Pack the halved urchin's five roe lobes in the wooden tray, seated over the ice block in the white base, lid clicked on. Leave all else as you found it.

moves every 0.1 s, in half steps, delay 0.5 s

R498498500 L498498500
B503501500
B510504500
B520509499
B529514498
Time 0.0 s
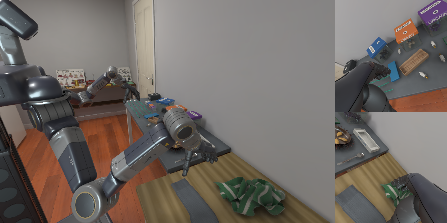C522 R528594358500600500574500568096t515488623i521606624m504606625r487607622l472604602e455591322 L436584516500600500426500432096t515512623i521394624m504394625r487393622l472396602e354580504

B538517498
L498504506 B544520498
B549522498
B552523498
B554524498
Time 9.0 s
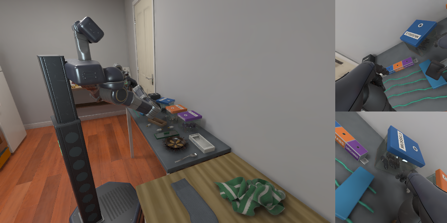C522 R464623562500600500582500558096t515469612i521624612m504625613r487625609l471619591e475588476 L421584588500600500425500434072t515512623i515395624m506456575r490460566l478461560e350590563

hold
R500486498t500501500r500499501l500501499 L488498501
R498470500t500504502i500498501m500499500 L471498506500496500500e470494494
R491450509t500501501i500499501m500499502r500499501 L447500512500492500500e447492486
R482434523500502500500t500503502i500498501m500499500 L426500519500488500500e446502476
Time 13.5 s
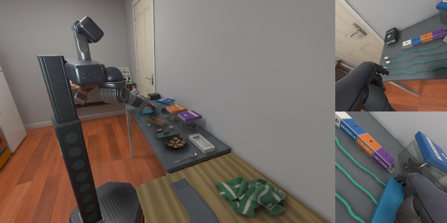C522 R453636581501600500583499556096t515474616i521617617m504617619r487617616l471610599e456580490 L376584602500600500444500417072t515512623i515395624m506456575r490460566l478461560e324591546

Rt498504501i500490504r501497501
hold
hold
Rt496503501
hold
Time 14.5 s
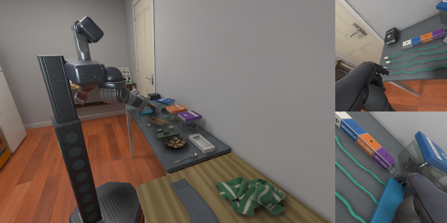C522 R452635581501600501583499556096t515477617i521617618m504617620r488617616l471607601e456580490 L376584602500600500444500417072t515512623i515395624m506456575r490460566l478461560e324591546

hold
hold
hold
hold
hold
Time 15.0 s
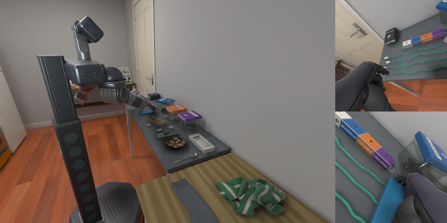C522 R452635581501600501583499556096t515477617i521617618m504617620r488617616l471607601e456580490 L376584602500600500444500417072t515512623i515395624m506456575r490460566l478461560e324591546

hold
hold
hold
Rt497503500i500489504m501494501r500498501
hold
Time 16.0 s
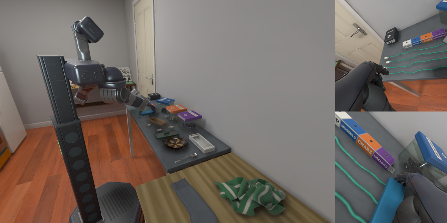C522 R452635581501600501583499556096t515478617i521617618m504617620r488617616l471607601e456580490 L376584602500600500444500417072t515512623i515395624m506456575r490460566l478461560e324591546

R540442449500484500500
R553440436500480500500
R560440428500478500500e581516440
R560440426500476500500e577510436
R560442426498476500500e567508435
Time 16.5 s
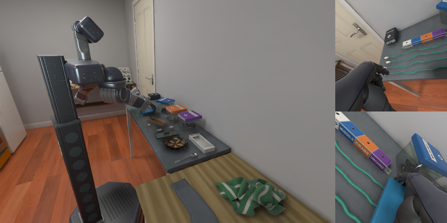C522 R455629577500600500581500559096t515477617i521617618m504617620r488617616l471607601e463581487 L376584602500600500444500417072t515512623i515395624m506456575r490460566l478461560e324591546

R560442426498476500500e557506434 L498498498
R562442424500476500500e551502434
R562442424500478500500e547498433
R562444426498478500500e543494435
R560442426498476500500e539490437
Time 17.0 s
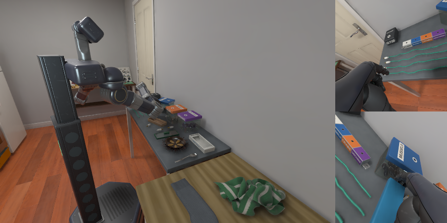C522 R471613559500600501566499575096t515477616i522617618m504616620r488617616l471607601e484586469 L377584602500600500444500417072t515512623i515395624m506456575r490460566l478461560e324591546

R560442426500476502500e535488438
R562442426500478502500
R562446424500478500500
R564456423500476500500
R566470419500474500500t499502501i499490504m500494502r500499500
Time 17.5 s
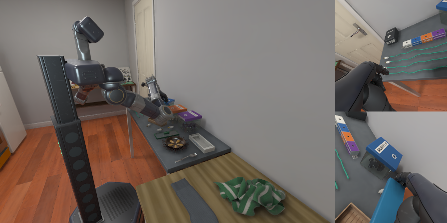C522 R488598538500600500548500588096t515477616i522616618m504616620r488617616l471607601e496586450 L376584602500600500444500417072t515512623i515395624m506456575r490460566l478461560e324591546

R568488417500474500500
R569504415500474500500e497510432
R569516415498474500500e495508433
R568522417500474500500
R568526419500474500500
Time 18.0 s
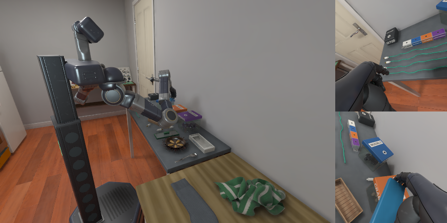C522 R505585517500600501526499596096t515477617i521616618m504616620r488617616l471607601e502584432 L376584602500600500444500417072t515512623i515395624m506456575r490460566l478461560e324591546

R568526417500474500500
R566524417500474498500
R566524417498474498500
R566524419498474500500e508476473
R566526419500474500500e512470475
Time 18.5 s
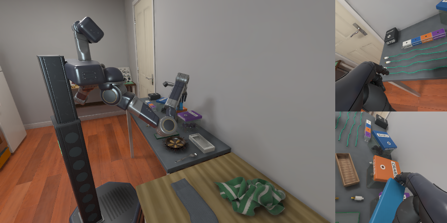C522 R524590494499600501502499600096t516476617i521616618m504616620r488617616l471607601e500588416 L376584602500600500444500417072t515512623i515395624m506456575r490460566l478461560e324591546

R566528419500474498500
R564534421500474498500t497503500
R555552432500478498500
R542572447498484498500
R522586472498490498500
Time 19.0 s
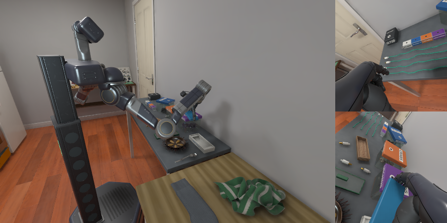C522 R543597471498600501477499597096t516476617i521616618m504616620r488617616l471607601e500584407 L376584602500600500444500417072t515512623i515395624m506456575r490460566l478461560e324591546

R505588490
R498568498
R498542500
R498518500
R496504500500500500500
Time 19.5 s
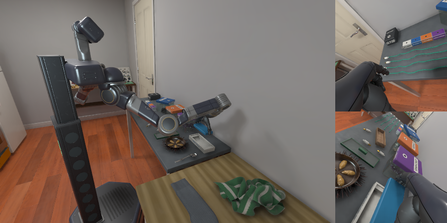C522 R556614455499600501460499592096t515477616i521617618m504616620r488617616l471607601e502580407 L377584601500600500444500417072t515512623i515395624m506456575r490460566l478461560e324591546

hold
hold
hold
hold
R498498500
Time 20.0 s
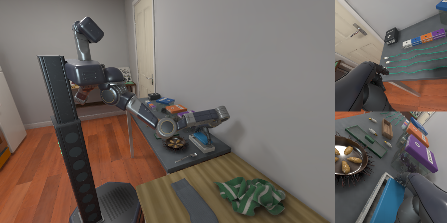C522 R556625455499600501459499591096t515477616i521617618m504616620r488617616l471607601e500584408 L377584601500600500444500417072t515512623i515395624m506456575r490460566l478461560e324591546

hold
R496498500
hold
hold
hold
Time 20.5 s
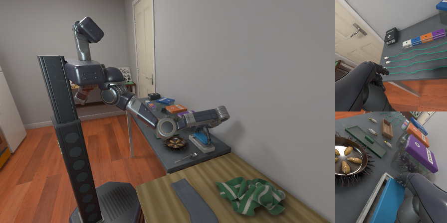C522 R556625455499600501459499591096t515477616i521617618m504616620r488617616l471607601e500584408 L377584601500600500444500417072t515512623i515395624m506456575r490460566l478461560e324591546

hold
hold
hold
R496508502500502500500t499502501i500489505r501499500e498500496
R494518504500504500500
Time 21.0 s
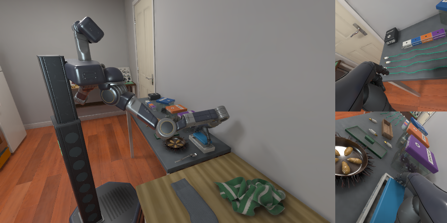C522 R556625455499600501460499591096t515477616i521617618m504616620r488617616l471607601e500585408 L377584601500600500444500417072t515512623i515395624m506456575r490460566l478461560e324591546

R494522500
R496522498
R498514498
hold
hold
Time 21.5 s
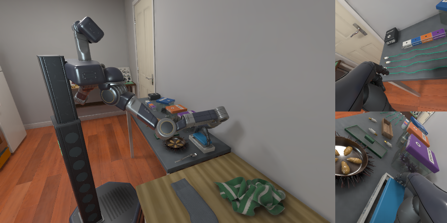C522 R555628456499600500461499592096t515477617i521617618m504616620r488617616l471607601e499585407 L377584601500600500444500417072t515512623i515395624m506456575r490460566l478461560e324591546

hold
hold
hold
Ri499490504r500499500
Rt499501501i499495502m500497501
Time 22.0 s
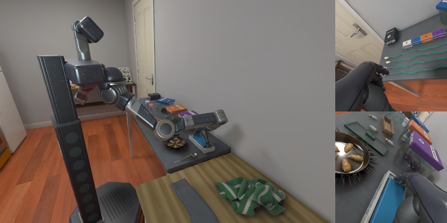C522 R555630455499600501461499592096t516477617i522617618m504616620r488617615l471607601e498586407 L376584601500600500444500417072t515512623i515395624m506456575r490460566l478461560e324591546

Rt500499500i500501500m500501500r500501500
Rt500499499i500502499m500502499r500502499l500502499
Rt502498498i500502498m500503498r500503498l500503498
Rt499496497i500503497m500503497r500504497l500504497
Rr500502498
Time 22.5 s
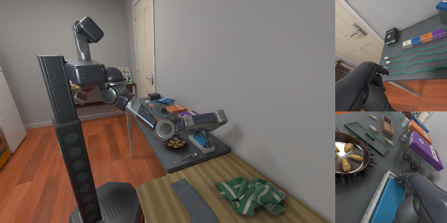C522 R555630455499600501461498592096t516476617i521617618m504616620r488617615l471607601e498586407 L377584601500600500444500417072t515512623i515395624m506456575r490460566l478461560e324591546

Rt497496497m500502498
Rt499497497
Rt500499498i500503498l500503498
Rt501502501i500501499l501504496
Rt501502501i500499500l501505496
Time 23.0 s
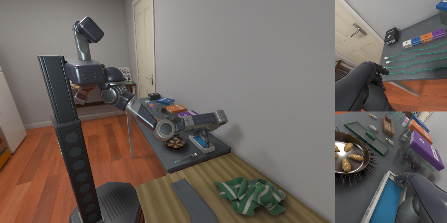C522 R555631456499600501461499592096t516473615i522620616m504620617r488621613l472610598e498587407 L377584602500600500444500417072t515512623i515395624m506456575r490460566l478461560e324591546

Rt500501501l500506495
hold
hold
hold
hold
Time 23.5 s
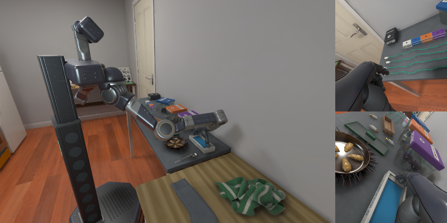C522 R555631455499600500461499592096t515472613i522622614m504621616r488621612l472614595e498586407 L377584602500600500444500417072t515512623i515395624m506456575r490460566l478461560e324591546

hold
hold
hold
hold
hold
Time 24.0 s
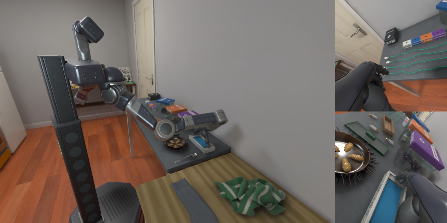C522 R555631455499600500461499592096t515472614i522621614m504621616r488621612l472617592e498586407 L377584601500600500444500417072t515512623i515395624m506456575r490460566l478461560e324591546

hold
hold
Rr499501500
hold
hold
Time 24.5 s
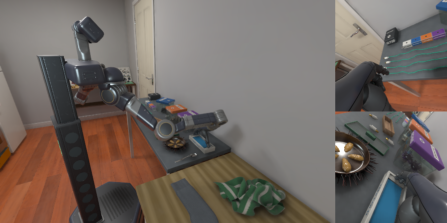C522 R555631455499600500461499592096t515472614i522621614m504621616r488621612l472617592e498586407 L377584601500600500444500417072t515512623i515395624m506456575r490460566l478461560e324591546

hold
hold
hold
hold
hold
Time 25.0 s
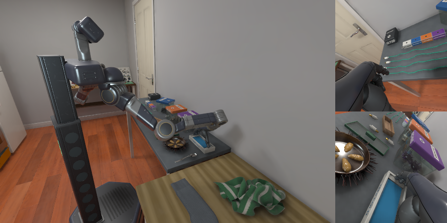C522 R555631455499600500461499592096t515472614i522621614m504621616r487622612l472617592e498586407 L377584601500600500444500417072t515512623i515395624m506456575r490460566l478461560e324591546

hold
hold
hold
hold
hold
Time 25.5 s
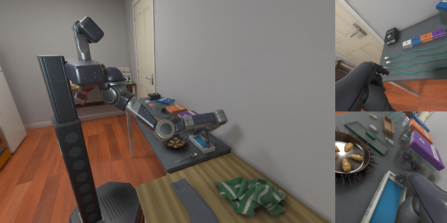C522 R555631455499600500461499592096t515472614i522621614m504621616r487622612l472617592e498586407 L377584601500600500444500417072t515512623i515395624m506456575r490460566l478461560e324591546

hold
hold
R498484500t500499500i500498502m500497502r500497502l500497503 Lt500498501i500506502
R496468500500502500500t500505504i500489507m500489507r500489507l500489509 Lt500490501i500516500
R478456504500506498500t500509506i500488508m500488508r500488508l500488509 Lt500488501i500516498
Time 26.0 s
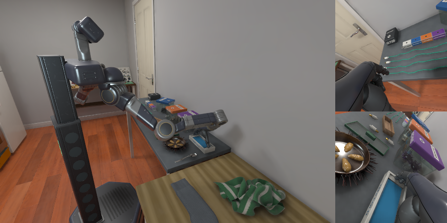C522 R555631455499600500461499592096t515472614i522621614m504621616r487622612l472617592e498586407 L377584601500600500444500417072t515512623i515395624m506456575r490460566l478461560e324591546

R453454511500512500500t500510506i500487508m500488507r500488506l500489507 Lt500487501i500511494
R427468517500518500500t500507504i500488505m500488503r500488503l500489506 Li501512483
R408486521500524500500t501506503i500487503m500488501r500488501l500494504 Li501511486
R400496525500526500500t500509504m500488500r500488501e427564483 Lt500499497i501510490
R400498525500526500500t500513503i500495500m500495500r500494500l501498501e427558490 Lt500495493i501510498
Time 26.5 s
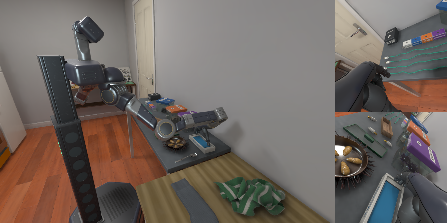C522 R553625456500600500463500593096t515477617i521613620m504612622r487613618l472608600e497587405 L377584602500600500444500417057t515505624i515410624m506456575r490460566l478461560e324591546

R400498525500526500500t500511502i500496500m500495500r500495500l501496502e424556502 Lt500490485i501512500
R398498524500524502500t500507501i500495500m500496500r500497500l500499501 Lt501489484i501505500
R398498524500524502500t500505500l500498501 Lt501491488i501505499
R402498529500526500500t500505500l500497501 Lt501491495i500503500
R407496539500528500500 Lt501489499
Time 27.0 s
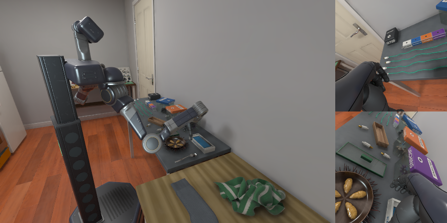C522 R529621462500600500485500599090t515491624i521596625m504595625r487595622l472598606e479604400 L376584601500600500444500417037t516494623i517427608m506456575r490460566l478461560e324591546

R414496552500528500500t500504500i500497500m500499500 Lt501489500i500501500
R431496569502528500500t500501500i499500500m499500500 Lt500500499i501503499m500500499l501500499
R448496582502528500500i500501500m500501500l500499500e496506522 Lt500498498i501507497m500500497r500499498l501500498
R463498591500526500500e541494511 Lt500499500i500499500m499500500r500499500l501500500
R473500594500526500500l500499501 Lm500500501
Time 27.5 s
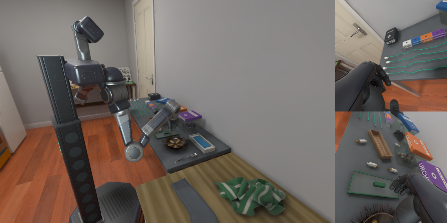C522 R502620471500600500510500599075t515502625i521591625m504591625r487592622l473593608e456617408 L376584602500600500444500417016t517477607i518436608m506456575r490460566l478461560e324591546

R477498597500526500500 Lt500497500r500500501l500500501
R477498599502526500500 Lt500498500
R475498598502526500500m500499500l500501500
R475496596502526500500
R477496595502526500500
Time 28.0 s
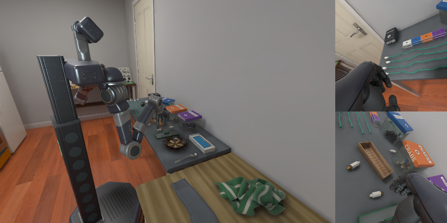C522 R488620495501600499536500593074t515503625i521591625m504592625r487592622l472592608e458618416 L376584602500600500444500417010t517471606i518438607m506456574r490459566l479461559e324591546

R479498587502526500500e536462587
R483496565502518500500
R489496539502510500500
R495498516502506500500
hold
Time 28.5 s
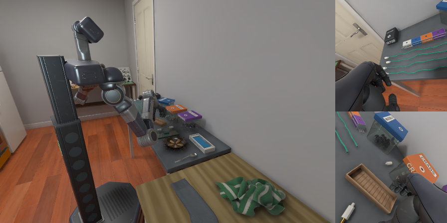C522 R482619523501600499558500582074t515503625i521591625m504591625r487592622l472592608e477610436 L376584602500600500444500417008t517470606i518436608m507456574r490460566l479461560e324591546

hold
hold
R500500498
hold
R500508496
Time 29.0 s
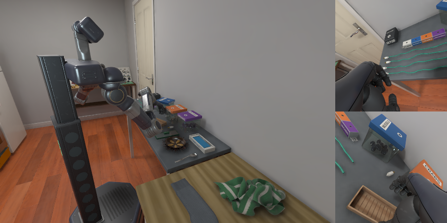C522 R479619533501600500566500575074t515503625i521591625m504591625r487592622l472592608e480605446 L376584602500600500444500417008t517470606i518436608m507456574r490460566l479461560e324591546

R500522494
R500540494500500502500
R500552494
R500550496
R500536496
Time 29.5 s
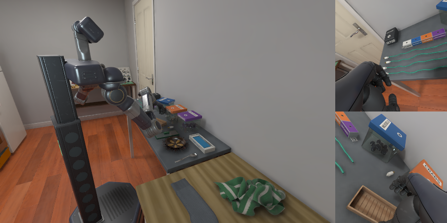C522 R479620533501600500566500575074t515503625i521591625m504591625r487592622l472592608e479606446 L376584602500600500444500417008t517470606i518436608m507456574r490460566l479461560e324591546

R500520496
hold
hold
hold
hold
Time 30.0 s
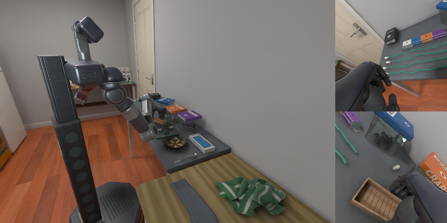C522 R479632533500600500566500575074t515503625i521591625m504591625r487592622l472592608e474610440 L376584602500600500444500417008t517470606i518436608m507456574r490460566l479461560e324591546

hold
hold
hold
Rt500508500i500492500m500492500r500492500l500491501
R502500496t500511500i500488500m500488500r500488500l500488501
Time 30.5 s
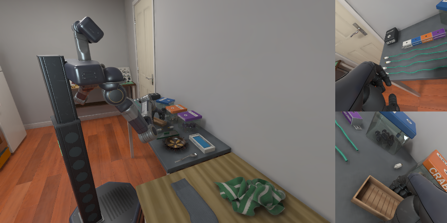C522 R479633532500600500566500575074t515503625i521591625m504591625r487592622l472592608e474611440 L376584602500600500444500417008t517470606i518436608m507456574r490460566l479461560e324591546

Rt500511500i500489500m500488500r500488500l500490500
Rt500501500i499500500m500499500r500494500l500498500
R498498498t500507500i500499500r500499500l500501500
Rt500514499i500496500m500500499r500499500
Rt500515498i500494499m500497499r500498500
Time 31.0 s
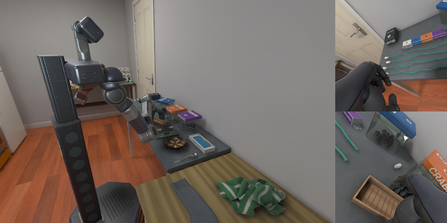C522 R479633532500600500566500575060t515509625i521584626m504584625r487585622l473583610e474611440 L376584602500600500444500417008t517470606i518436608m507456574r490460566l479461560e324591546

Rt500515498i500491499m500494499l500499500
Rt500515498i500489499m500493499r501496499l500497500
Rl500497500
Ri500490499
Rt499517498i500491499l500499500
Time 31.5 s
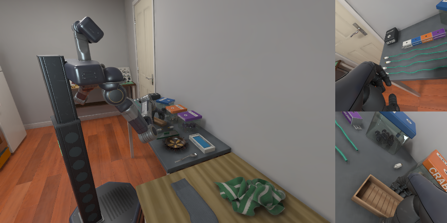C522 R479633532500600500566500575056t516512625i521583626m504583625r487582622l472581609e474611440 L376584602500600500444500417008t517470606i518436608m507456574r490460566l479461560e324591546

hold
R500492494
R503480488
R508470471500502500500
R516466443500504500500e498506470
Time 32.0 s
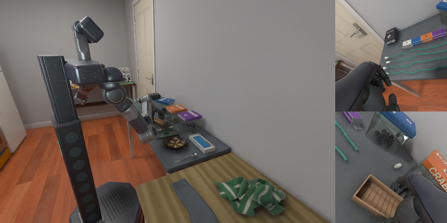C522 R479633532500600500566500575055t516511624i521581625m504581625r488581621l472579609e474611440 L376584602500600500444500417008t517470606i518436608m507456574r490460566l479461560e324591546

R520468419500508500500e488514451
R523472407500510500500
R525476404500510500500
R525478402498508500500
R526478400498508500500
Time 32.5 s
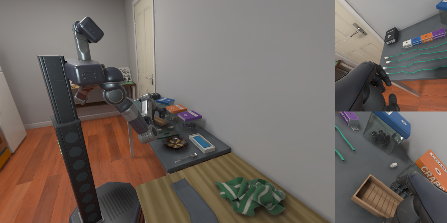C522 R481627526500600500567500574055t516511624i521581625m504581625r488581621l472579609e474611436 L376584602500600500444500417008t517470606i518436608m507456574r490460566l479461560e324591546

R526480400498510500500
R527480402498510500500
R531480402500510500500
R543484409500510500500e459506491
R558488420498510500500
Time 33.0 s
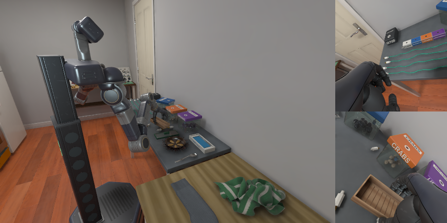C522 R488620500500600500573500568055t516511624i521581625m504581625r488581621l472579609e460618421 L376584602500600500444500417008t517470606i518436608m507456574r490460566l479461560e324591546

R575494433498512500500
R590498453500512500500
R597502465500510500500
R598504471500510500500
R598504475500510500500
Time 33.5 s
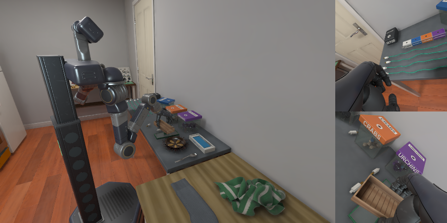C522 R499615475500600500580500560055t516511624i521581625m504581625r488581621l472579609e446621417 L376584602500600500444500417008t517470606i518436608m507456574r490460566l479461560e324591546

R598504477500510498500e560472476
R598506477500510498500
R598506477500510498500t498517498i499492499m500496500r500497500l501500500
R592506479500510498500
R584506480500508498500
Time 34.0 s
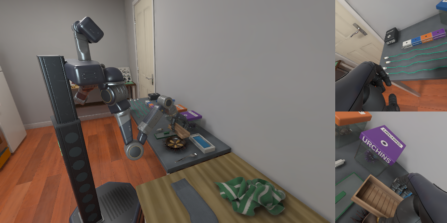C522 R525616465499600500585501552055t516511624i521581625m504581625r488581621l472579609e462616411 L376584602500600500444500417008t517470606i518436608m507456574r490460566l479461560e324591546

R561510487500506498500
R533518492
R510516495500502498500
R500508498
hold
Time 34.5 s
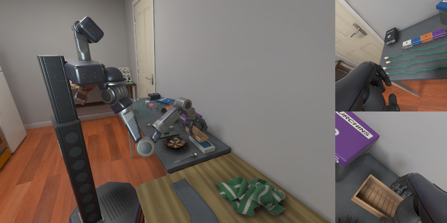C522 R552618459499600500590501544055t515511624i521581625m504582625r487581622l473580609e477608407 L377584602500600500444500417008t517470606i518436608m507456574r490460566l479461560e324591546

hold
hold
Rt500517498m501495499r500497500l499500500
hold
hold
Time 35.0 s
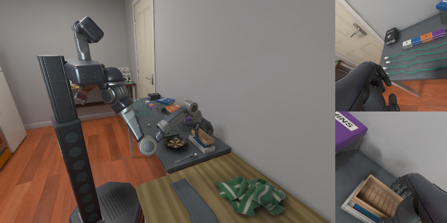C522 R556621458500600500590500543055t515511624i521581625m504582625r487581622l473580609e477608408 L376584602500600500444500417008t517470606i518436608m507456574r490460566l479461560e324591546

hold
R494506498500502506500
R492514497499502512500
R494516498499502510500
R496514496497502508500
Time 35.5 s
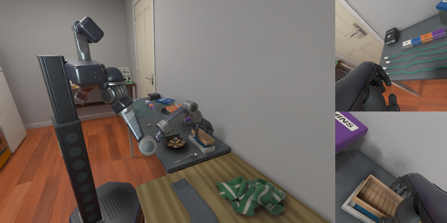C522 R556621458500600500590500543055t515511624i521581625m504581625r487581622l472580609e477608408 L376584602500600500444500417008t517470606i518436608m507456574r490460566l479461560e324591546

R498512496
R500510498
R502508498
R506502496t501517498l500499500
R508500495
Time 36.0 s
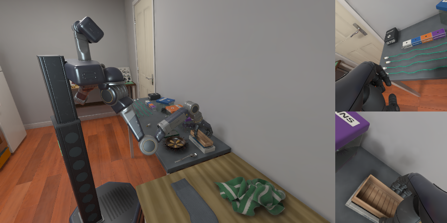C522 R555624457492600499591508541055t515511624i521581625m504581625r487581622l472580609e478607408 L377584602500600500444500417008t517470606i518436608m507456574r490460566l479461560e324591546

R508500495
R502502496500500496500
R498504498501500490500
R494506498501500488500
R492506499501500490500
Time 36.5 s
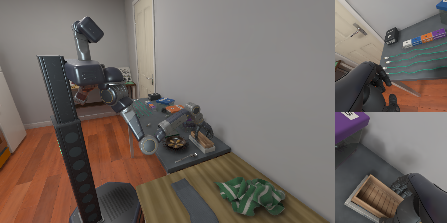C522 R556626457492600498591508541055t516511624i521581625m505581625r487581622l472579609e479607408 L376584602500600500444500417008t517470606i518436608m507456574r490460566l479461560e324591546

hold
hold
hold
Rt500509500i500496500m500498500r500498500
R498500498t500501500i500500501m500500501r500500501
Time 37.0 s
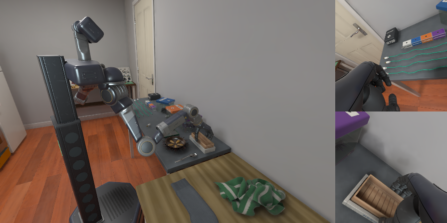C522 R556627457499600499591501541055t516511624i521581625m505581625r487581622l472579609e474610408 L376584602500600500444500417008t517470606i518436608m507456574r490460566l479461560e324591546

R498498498t500499500i500502500m500502500r500502500l500502500
R500496498t500497500i500503500m500503500r500503500l500503500
R500490498t500496500i500503500m500504500r500504499l500505500e507494492
R498478498t500495500i500505500m500505500r500506500l500509500
R498454498t500497500l501506500
